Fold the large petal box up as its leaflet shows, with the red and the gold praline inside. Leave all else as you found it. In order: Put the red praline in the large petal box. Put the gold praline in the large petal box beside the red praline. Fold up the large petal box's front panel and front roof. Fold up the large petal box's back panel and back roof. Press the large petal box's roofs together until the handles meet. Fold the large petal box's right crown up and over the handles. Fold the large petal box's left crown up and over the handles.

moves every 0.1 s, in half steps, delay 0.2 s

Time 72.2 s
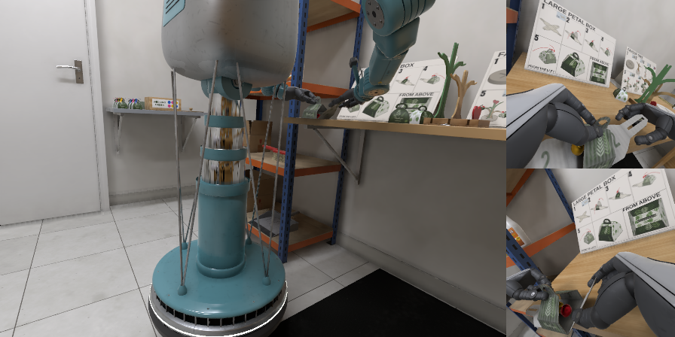C512 R579488485442536573578500562028t515517624i515577626m506544574e558448374 L562484508546541421414500449000t517460624i517447625m507456565e450450548

R513516487501500502500
R506508494
hold
hold
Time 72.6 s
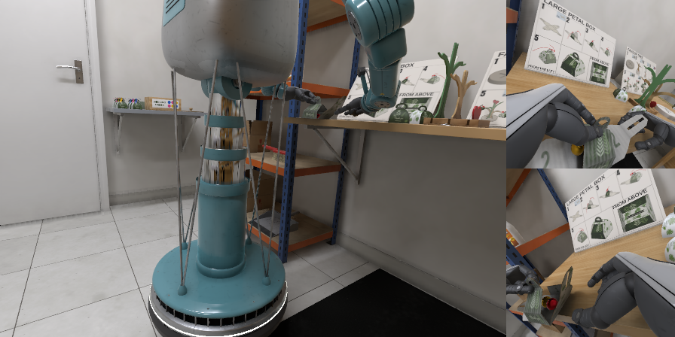C512 R582493480441534574578500562028t515517624i515577626m506544574e556450375 L562484508546541421414500449000t517460624i517447625m507456565e450450548

Rt500501500i500499500
R499496503499500498500t500507500i500493500
R499494503498500497500t500512500i500488500
R498490504494502494500t500512500i500487500
R496488505492502496500t500511500i501488500
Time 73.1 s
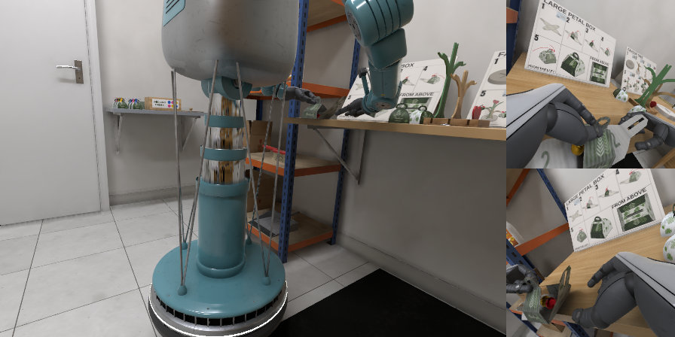C512 R582493481442535573578500562020t515522624i515571626m506544574e556450375 L562484508546541421414500449000t517460624i517447625m507456565e450450548

R495486503492502496500t500503500i500494500
R495488503494500494500t500503500i500496500
R495490503494500494500
R497492502t500503499i501494498m500500499
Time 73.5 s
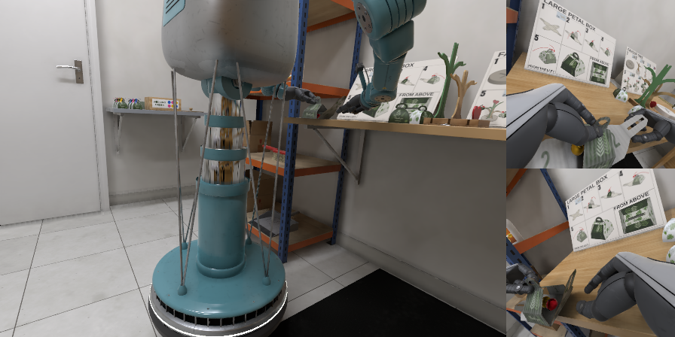C512 R581491481444541572579500561006t515531624i515561626m506544574e560446372 L562484508546541421414500449000t517460624i517447625m507456565e450450548

Rt500502500i500499500m500500501
Rt500502500m500500501
Rm500500501
Ri500501500
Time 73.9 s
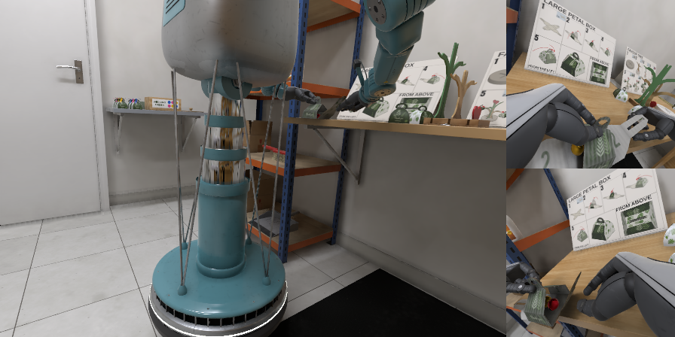C512 R581490482445543571579500561003t515534624i516559626m506544575e562444371 L562484508546541421414500449000t517460624i517447625m507456565e450450548

hold
R501500502499500498500e491508501
Re474520505
Re459528508
Re453530512
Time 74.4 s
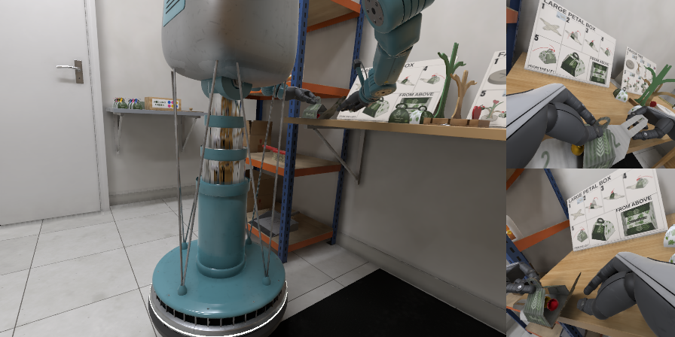C512 R581490482445544571579500561003t515534624i516559626m506544575e560446371 L562484508546541421414500449000t517460624i517447625m507456565e450450548

Re447532518
R500500500e444534525
Re442534531 Lt500495498
Re449530531
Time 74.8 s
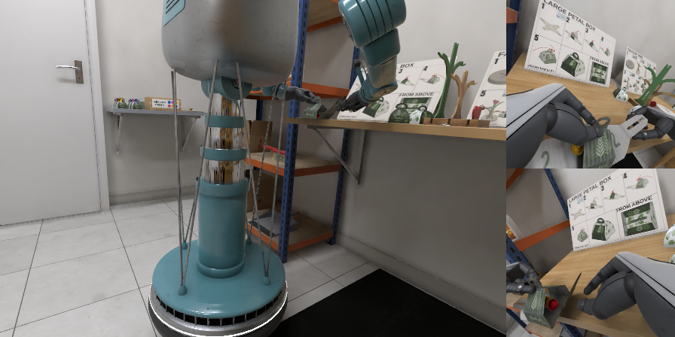C512 R581490482445544571579500561003t515534624i516559626m506544575e549453375 L562484508546541421414500449000t517460624i517447625m507456565e450450548

hold
hold
hold
hold
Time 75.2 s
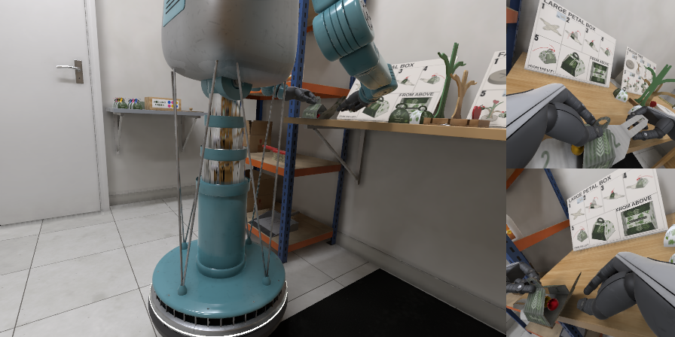C512 R581490482445544571579500561003t515534624i516559626m506544575e542457379 L562484508546541421414500449000t517460624i517447625m507456565e450450548

R498492504
R494484509496502498500
R490474514494502494500
R485468517493500493500
R481466522491500494500
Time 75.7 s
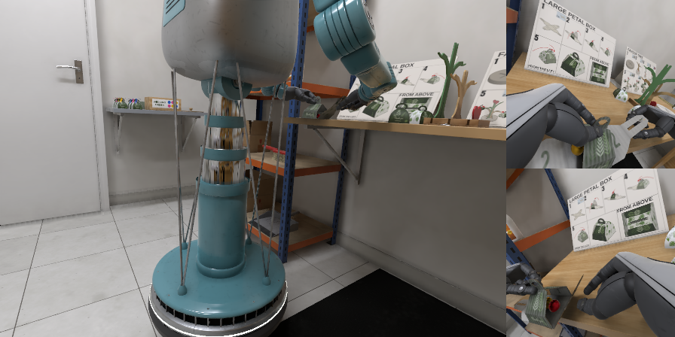C512 R580487483447547570580500560003t515534624i516559626m506544575e543456378 L562484508546541421414500449000t517460624i517447625m507456565e450450548

R482468527488500493500
R480472528490500492500
R478474529490500492500
R476480533491500494500
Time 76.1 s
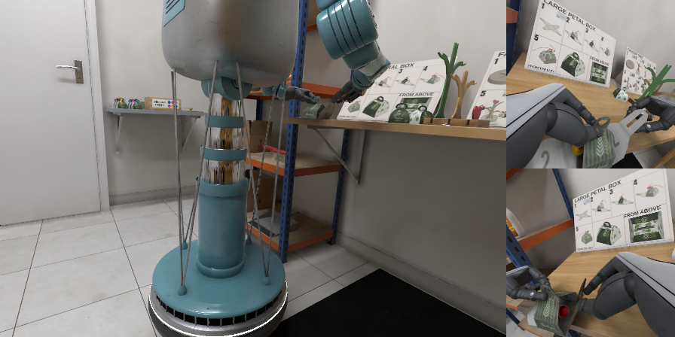C512 R577481488449554567580500561003t515534624i516559626m506544575e543457380 L562484508546541421414500449000t517460624i517447625m507456565e450450548

R476486533494500494500
R474492534495500496500
R476498533496500498500 L499500498
R482500527 L497500499
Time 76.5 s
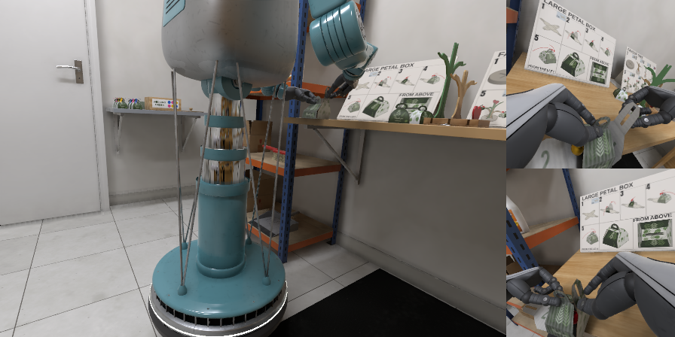C512 R571477494452560564580500560003t515534624i516559626m506544575e540460386 L562484508546541421414500449000t517460624i517447625m507456565e450450548

R487502516499500498500 L496502498
R493502507
L499500498
hold
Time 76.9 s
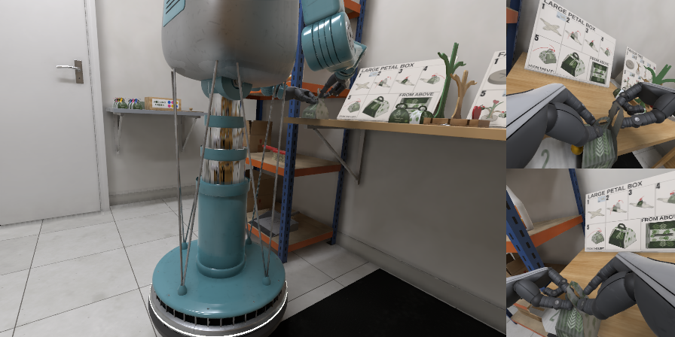C512 R568477499453562563580500560003t515534624i516559626m506544575e538461390 L561484508546541421414500449000t517460624i517447625m507456565e449450548

hold
L499500498501500497500
L499500498502500496500
L499502498506500494500
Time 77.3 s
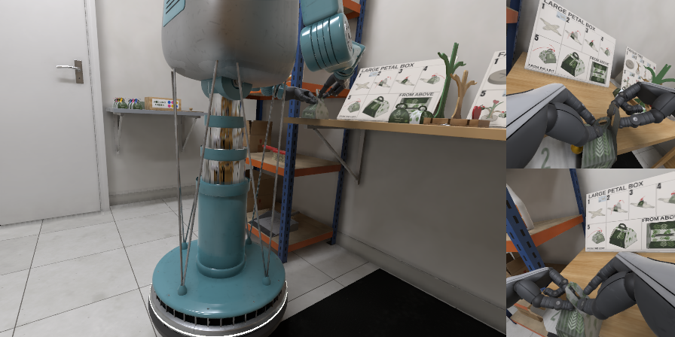C512 R568477499452561563580500560003t515534624i516559626m506544575e538461390 L561484508546541421414500449000t517460624i517447625m507456565e449450548

L497502499506500491500
L497500499504500492500
L499500498504500495500
hold
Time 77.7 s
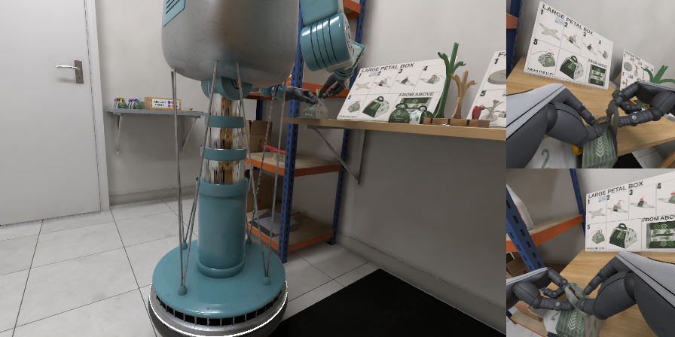C512 R568477499452561563580500560003t515534624i516559626m506544575e538461390 L561484507549541423414506449000t517460624i517447625m507456565e449450548

hold
hold
R500500500500502500500
R496500498500504500500
R493500497500506500500
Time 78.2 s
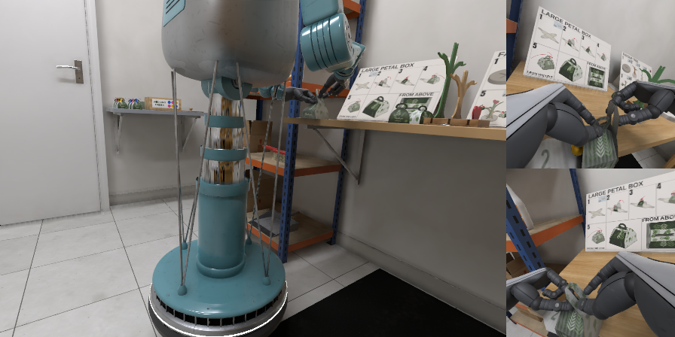C512 R568477499453562563580500560003t515534624i516559626m506544575e538461390 L561484507549541423414508449000t517460624i517447625m507456565e449450548

R494500494500508500500
R495500496500508500500
R496500498500506500500
R497500499
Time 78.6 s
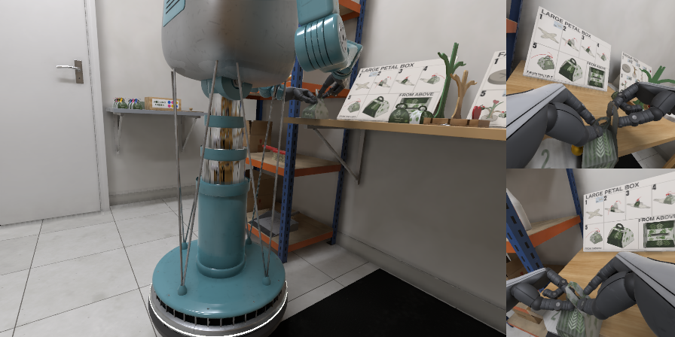C512 R567477498456561566583500556003t515534624i516559626m506544575e533462390 L561484507549541423414508449000t517460624i517447625m507456565e449450548

hold
hold
hold
R498502501504502502500
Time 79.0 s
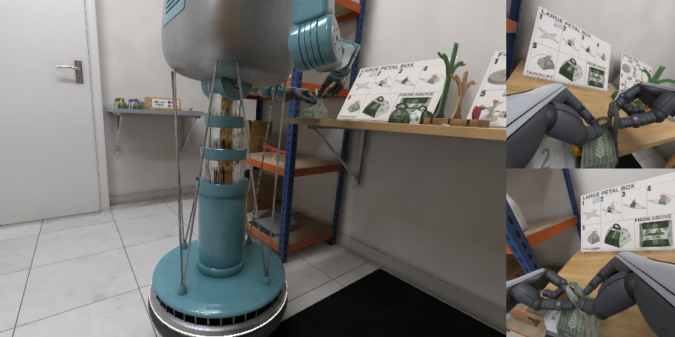C512 R566477498457562566584500555003t515534624i516559626m506544575e532462390 L561484507549541423414508449000t517460624i517447625m507456565e449450548

R498504504508504504500
R497504507513506508500
R496506508518506512500
R494508509520506513500
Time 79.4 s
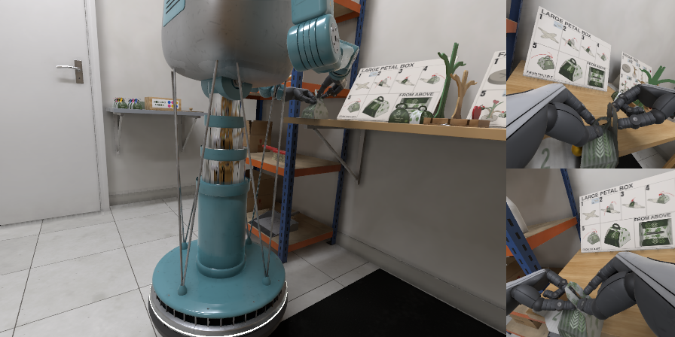C512 R566478499457558569585500553003t515534624i516559626m506544575e530462390 L561484507549541423414508449000t517460624i517447625m507456565e449450548

R493512512523504513500 Lt500494498i501506497m500500499
R495512511525500512500
R497512507522500512500
R498510504517500511500 Lm500500499
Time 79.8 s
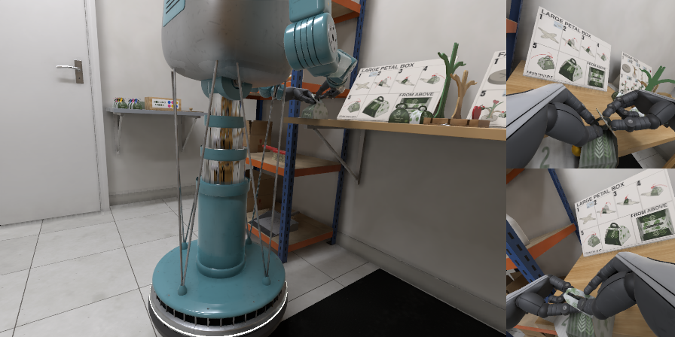C512 R565479501454542579586500550003t515534624i516559626m506544575e532461387 L561484507549541423414508449000t516460624i517447625m507456565e449450548

R498508504512500507500
Rt499500500 Lt499496499i500505499
hold
R498502501500500500500t497500500 Lm500500501
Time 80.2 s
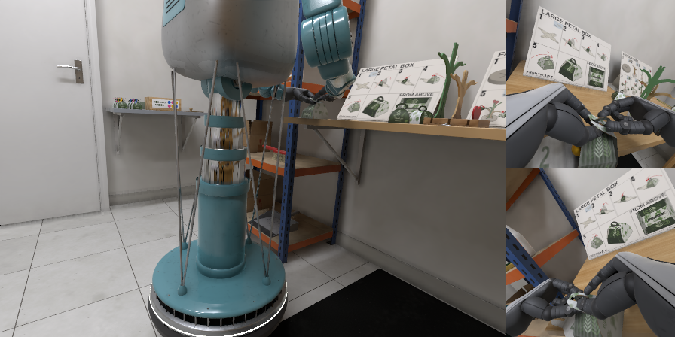C512 R564480502452529583586500550002t517534624i516559626m506544575e538459385 L561484507549541423414508449000t517459624i516446625m507456564e449450548

hold
Rt496500500
Lt500497499i501504498
Lt500499500i500501500
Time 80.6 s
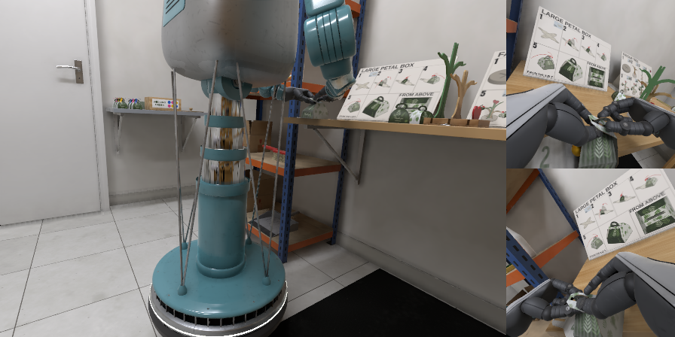C512 R564480502452529583587500550003t517534624i516559626m506544575e538459384 L561484507549541423414508449000t516460624i516446625m507456565e449450548

Rt495500500 Lt500501500i500499500
Li500499500m500500499
Rt495500500 Lt500502500i500498500
Rt495500500 Lt500503500i500497500
Rt495500500 Lt500507500i499493500m500501501
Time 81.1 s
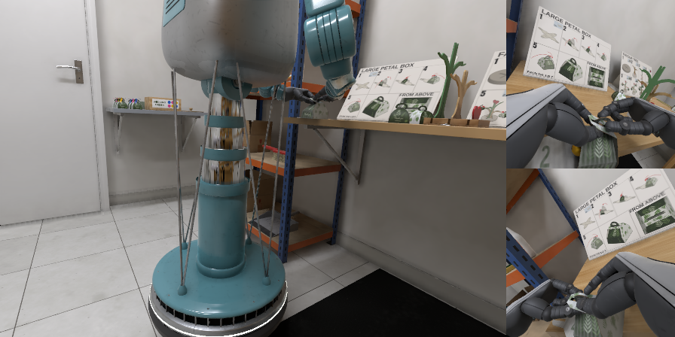C512 R564480502452529583587500550002t516534625i516559626m506544575e538459384 L561484507549541423414508449000t516461624i516445625m507455565e449450548

R498502501 Lt499511500i499489500m500501505
Rt495501499 Lt499512500i499489500m500500505
Lt499510500i499495500m500500503
Rt497500499 Li499500500m499500502
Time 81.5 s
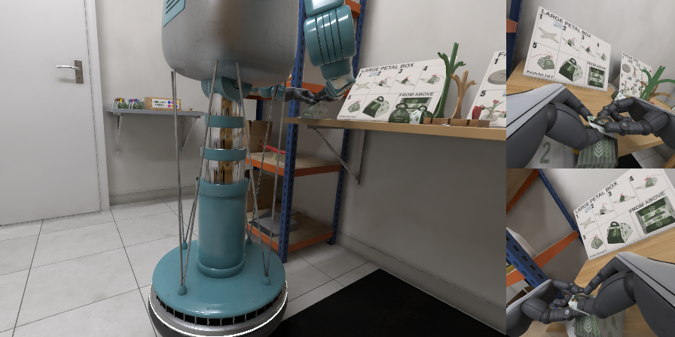C512 R564480502452529583587500550002t514534625i516559626m506544575e538460385 L561484507549541423414508449007t515469624i515437625m507456567e449450548

Li500502500m499500502
Rt500499500 Lt501497500m499500505
Lt501491499i501505499m500500503
Rt501500500 Lt501490499m500500498
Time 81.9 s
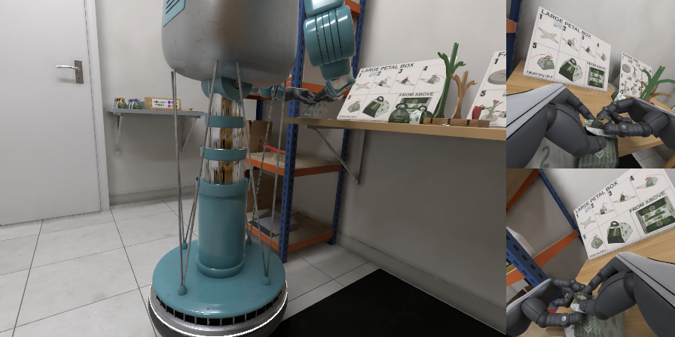C512 R564480502452529583586500550002t512534624i516559626m506544575e538460385 L561484507549541423414508449016t514476624i515434626m506456570e449450548

Rt501500500 Le504492509
Rt501500501 Li500504499
Lm500500497
Rt501499501 Lt501499500i500501500e505494511
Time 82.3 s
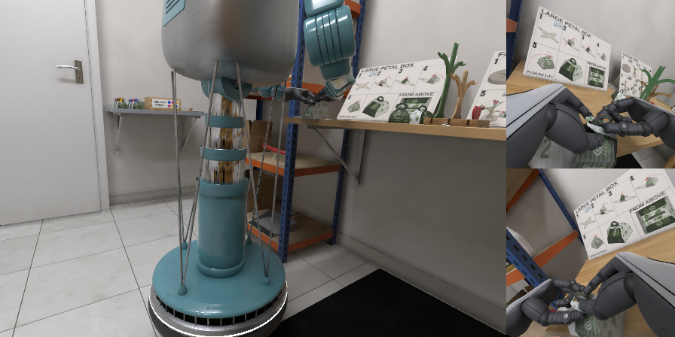C512 R564480502452529583586500550002t514534624i516559626m506544575e538459385 L561484507549541423414508449006t515468624i516438625m506456569e449449549

hold
L500500500
Rt500499500 Lm500500501e504496507
Lt501500500
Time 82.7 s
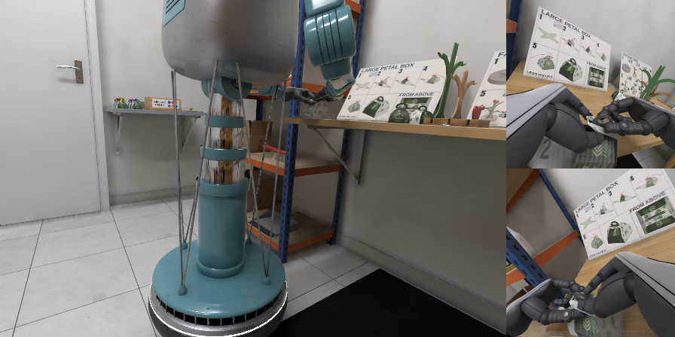C512 R564480502452529583586500550002t515534625i516559626m506544575e538459385 L561484507549541423414508449005t515468624i516439625m506456567e450448550

Rt500500499 Lt500501500i500499500m500500502
Lt500502500i500498500m500500502e503496505
Lm500500502
L499500503m500500502
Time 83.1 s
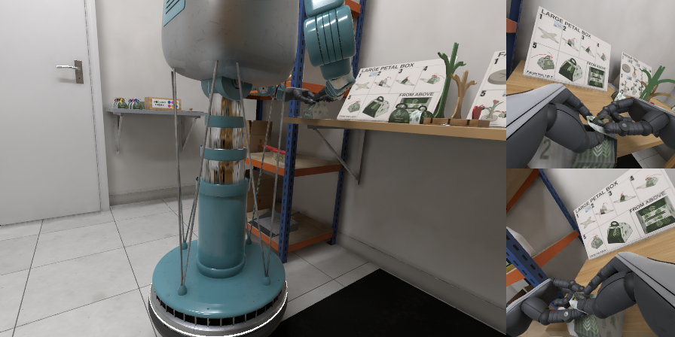C512 R564480502452529583586500550003t515534624i516559626m506544575e538459385 L561484507549541423414508449006t515468624i516439625m506456569e450447552

L495500511m500500502
L489500519t500499500
L484498530t501498500i500502500
L480498539m500500499
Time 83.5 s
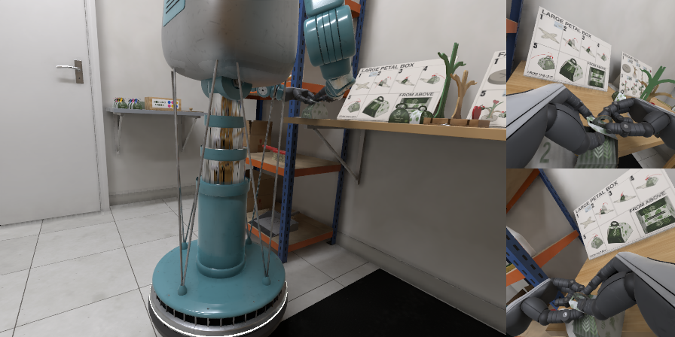C512 R564480502452529583586500550003t515534624i516559626m506544575e538459385 L560484509549541423414508449008t515469624i516437625m506457571e450446553

L474502541501496502500m500500498
L468506535503492505500t499503501i499497501m500500502
L457510521507480514500t499504501m500500502
L445516508510470522500e425514456
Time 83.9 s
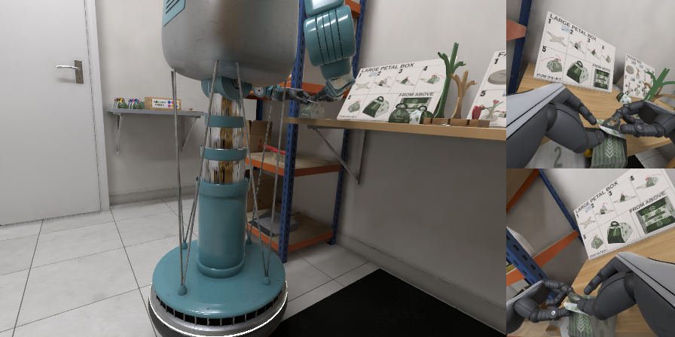C512 R564480502452529583586500550003t515534624i516559626m506544575e538459385 L555484517550542425415508448005t516468624i516439625m506456570e444442556

R498502501500504500500 L447522492509460521500i500499500m500500502e420534416
R498506501500506500500 L459522482506452513500m500500502e427552368
R498508501500508500500 L467524472503446508500e440556322
R498512501500506500500 L471526467503444505500e457544293
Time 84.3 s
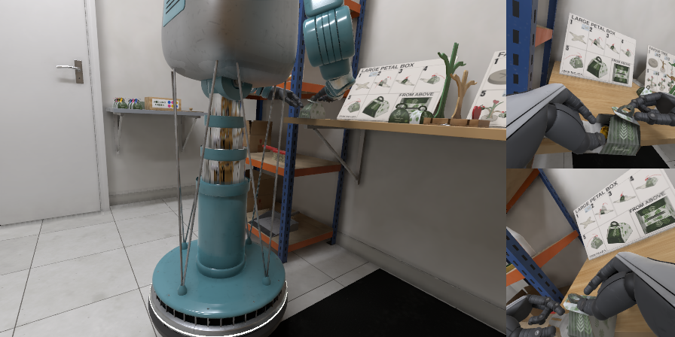C512 R564481503453529583587500549003t515534624i516559626m506544575e536460385 L545488518560554440429501429010t515471625i515435626m506457573e428449539

R498512501500504500500 L478522471502452503500
R500510500t499500501 L486518478502466503500
L494510487501482502500e503500424
L498504494e503500476
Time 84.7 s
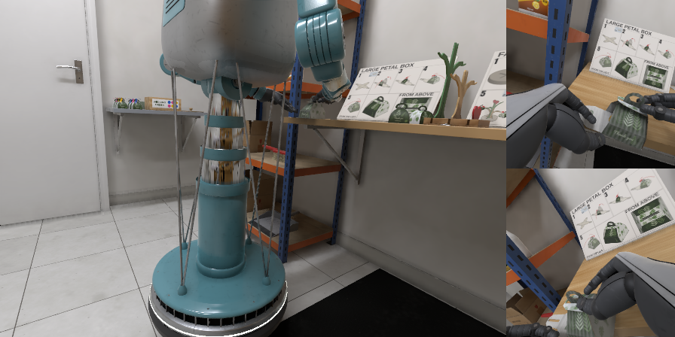C512 R564482503457529585589500546002t517534624i516559626m506544575e533460386 L540493513575557466459500409011t515471625i515435626m506457574e423454502

Rt496500500 L502502499500498500500e501500497
Rt495500500 L502500499
Rt494500500
L500500500t500497500i500503500
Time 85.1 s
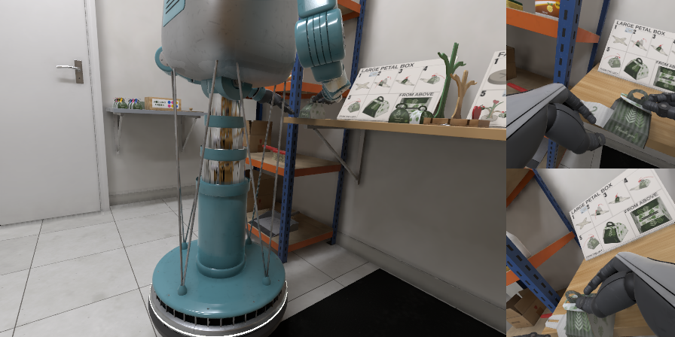C512 R564483503457529585589500545002t518534625i516559625m506544575e534460386 L540494512576558471464500407011t515471625i515435626m506457574e423454499

Rt493499499i499501500 L499510503t500497499i500503499
L498522508t501493498i501507498m500500499
Rt492499499 L500534514t500496500i500504500m500500501
L502538518500502500500t500497499i500503499m500500499
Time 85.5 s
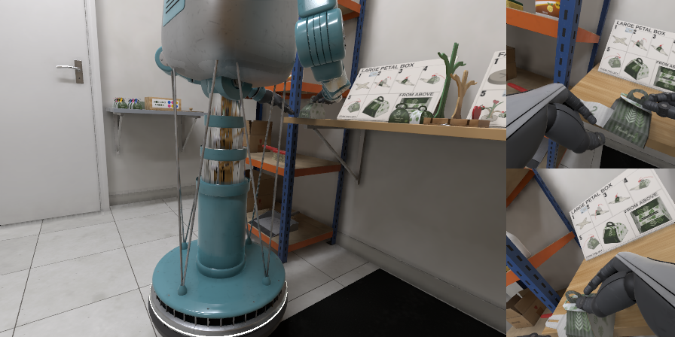C512 R564482503457529585589500545002t518534625i516559625m506544575e534460386 L539495512576557471464500407007t515469624i516438625m506457574e423454499

Rt492500499 L512528518t501494498i501506498m500500497
Rt491500499 L519510518501502502500t500502500i500499500m500499500
L518488517502510506500t500498500i500502500
Rt491500500 L513476513504522509500t500495499i500505499m500500498
